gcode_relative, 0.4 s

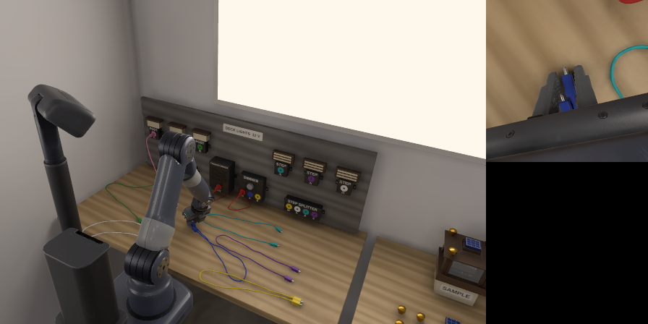R 480 123 18, 20 42 -88, 91 -41 1, 21. Base. Camera -566 -613 1037, 79 38 -49, 45 -89 4

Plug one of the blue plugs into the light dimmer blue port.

G91 G1 X-4.5 Y-10.8 Z-3.0
